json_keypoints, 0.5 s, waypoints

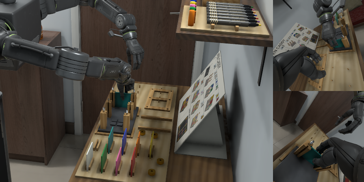R 488 92 79, 6 5 -100, 3 100 6, 14, tips 13 26 104, 20 52 106, 6 53 105, -8 35 50, -18 34 44. L 504 236 161, 0 0 -100, -63 77 0, 32, tips 13 -17 104, 20 -61 105, 5 -62 106, -9 -34 55, -18 -32 50. Base. Camera 726 -1442 868, -11 89 -44, 99 14 4
{"right": {"points": [480.9, 85.3, 198.3, 487.6, 75.0, 77.8, 488.7, 108.5, 79.7], "thumb": [12.5, 26.4, 104.5], "index": [20.4, 52.4, 105.5], "middle": [5.7, 52.8, 105.2], "ring": [-8.4, 34.7, 50.2], "little": [-18.4, 34.3, 44.3]}, "left": {"points": [503.6, 235.6, 280.7, 487.0, 255.7, 160.7, 520.1, 215.3, 160.7], "thumb": [12.6, -16.7, 104.3], "index": [20.0, -61.4, 105.1], "middle": [5.4, -61.6, 105.7], "ring": [-8.7, -33.9, 55.5], "little": [-18.3, -32.4, 49.7]}, "base": [0.0, 0.0, 0.000]}

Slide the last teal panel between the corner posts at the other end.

{"right": {"points": [481.3, 82.4, 237.5, 487.5, 69.9, 116.8, 489.4, 107.2, 118.9], "thumb": [12.6, 23.8, 104.4], "index": [20.4, 54.7, 105.6], "middle": [5.7, 55.3, 105.2], "ring": [-8.4, 33.5, 55.2], "little": [-17.4, 33.3, 49.3]}, "left": {"points": [503.7, 235.5, 280.7, 487.1, 255.7, 160.7, 520.2, 215.3, 160.6], "thumb": [12.3, -16.2, 104.3], "index": [20.0, -60.6, 105.1], "middle": [5.4, -61.7, 105.7], "ring": [-8.8, -33.6, 54.8], "little": [-18.0, -32.8, 49.4]}, "base": [-0.2, -0.3, 0.000]}
